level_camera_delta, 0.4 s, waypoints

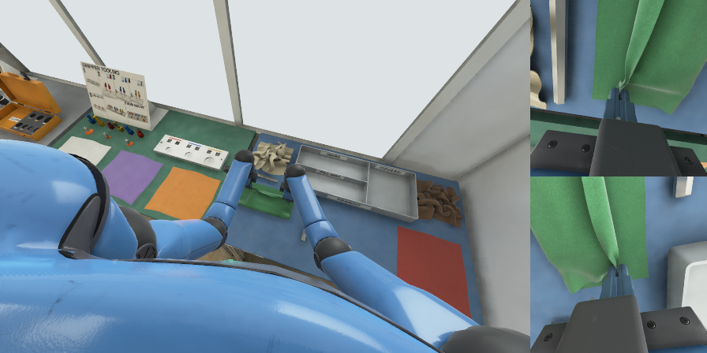R 110 863 392, 0 100 0, 32 0 95, 2. L -81 863 461, 0 100 0, -31 0 -95, 2. Base. Camera 896, 0 86 51, 100 0 0

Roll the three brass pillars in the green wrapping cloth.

R501500504500500500498 L502500505500500500499 B500500500
